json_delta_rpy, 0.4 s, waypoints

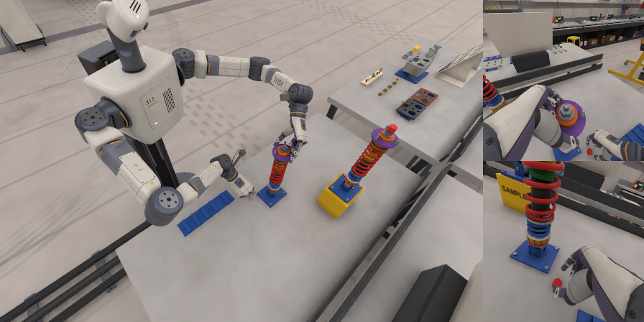R 517 34 56, 12 32 -94, 94 -34 0, 21, tips 15 22 124, 15 72 125, 6 43 74, -10 40 66, -21 39 60. L 612 104 333, -28 -50 -82, -87 49 0, 54, tips 15 1 125, 15 -93 125, 6 -45 63, -10 -42 56, -22 -42 51. Base. Camera 721 -455 987, -28 54 -80, 87 49 3

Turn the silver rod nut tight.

{"right": {"position": {"x": 0.1, "y": 0.1, "z": -0.1}, "thumb": {"thumb_x": 0.1, "thumb_y": -0.9, "thumb_z": 0.0}, "index": {"index_x": -0.2, "index_y": 0.1, "index_z": 0.0}, "middle": {"middle_x": 0.0, "middle_y": 0.0, "middle_z": 0.1}, "ring": {"ring_x": -0.1, "ring_y": 0.0, "ring_z": 0.3}, "little": {"little_x": -0.1, "little_y": 0.0, "little_z": -0.6}}, "left": {"position": {"x": 0.2, "y": 0.1, "z": -0.1}, "rotation": {"roll": 0.0, "pitch": 0.0, "yaw": -0.1}, "grip": 0.69, "thumb": {"thumb_x": 0.1, "thumb_y": 8.5, "thumb_z": 0.0}, "index": {"index_x": 0.0, "index_y": -9.4, "index_z": 0.0}, "middle": {"middle_x": 0.0, "middle_y": 1.7, "middle_z": 7.3}, "ring": {"ring_x": 0.0, "ring_y": 1.7, "ring_z": 5.7}, "little": {"little_x": 0.5, "little_y": 1.7, "little_z": 4.6}}}
